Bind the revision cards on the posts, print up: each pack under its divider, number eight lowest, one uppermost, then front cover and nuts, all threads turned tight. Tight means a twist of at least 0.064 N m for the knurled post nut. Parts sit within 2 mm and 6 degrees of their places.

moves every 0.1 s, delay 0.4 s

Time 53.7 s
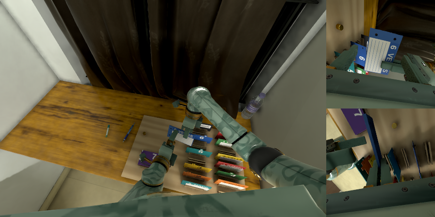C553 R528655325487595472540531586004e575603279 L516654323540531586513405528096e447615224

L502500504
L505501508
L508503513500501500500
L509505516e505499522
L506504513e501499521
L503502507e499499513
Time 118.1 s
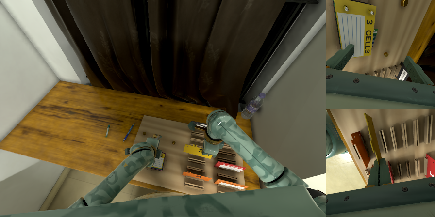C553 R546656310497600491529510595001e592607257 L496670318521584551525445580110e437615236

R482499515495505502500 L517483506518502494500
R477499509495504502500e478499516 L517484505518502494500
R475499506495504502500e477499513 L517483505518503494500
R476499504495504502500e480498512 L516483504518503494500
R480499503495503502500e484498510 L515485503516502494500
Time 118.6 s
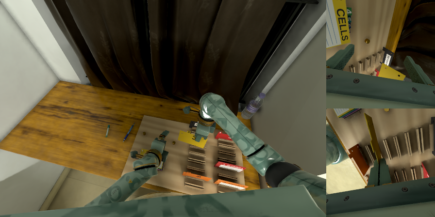C553 R540655323492598480535522591001e582605272 L506661322532560574520420556110e437615231

R487499502497502501500 L511489502511502496500
R494499501499501501500 L506493501507501498500e517498489
R497499500 L502496500e511498492
L501499500501500500500e505499497
hold
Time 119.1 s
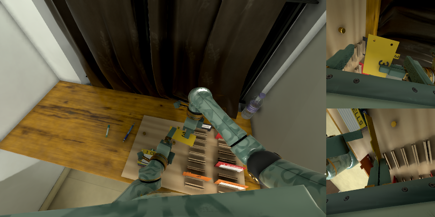C553 R529655325487595472540531586001e572604278 L514653324540533585513406530110e446615224

hold
hold
Le494501503
Le489502508
L500500501
L501501505e497500509
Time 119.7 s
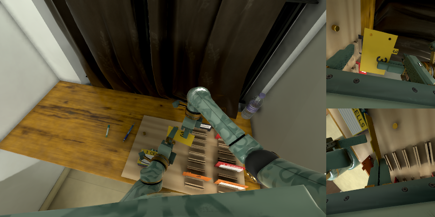C553 R528655325487595472540531586001e572604278 L515653324541530586512405528110e449615222

L504503509
L506505514
R500500500 L507506516
L505504511
L503502505e501499509
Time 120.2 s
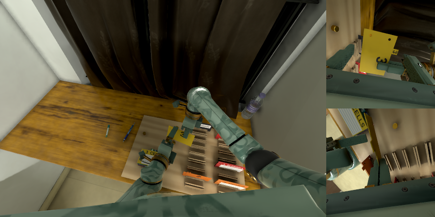C553 R528655325487595472540531586001e572604278 L515653325541530586512405528110e447615227

L501501502500500501500e498500506
hold
hold
hold
L500499499500500500476
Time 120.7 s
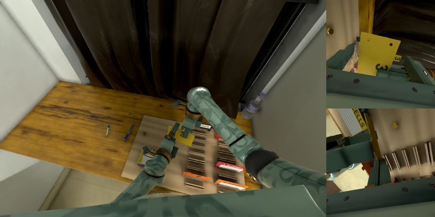C553 R528655325487595472540531586001e572604278 L518655331541530586513405527110e450615232

hold
hold
hold
R500500500500500500519
hold
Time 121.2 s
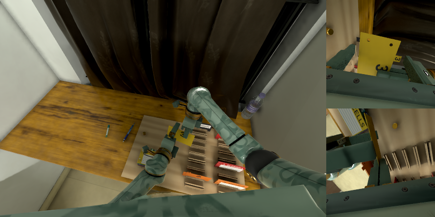C553 R528655325487595472540531586001e572604278 L518655331540531586513405528092e450615232

hold
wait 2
R502495500 L498501500499500500500
R505489500 L496503498496499501500
R512484498 L492506497492498503500
R519483494501499499500 L488510494487498505500
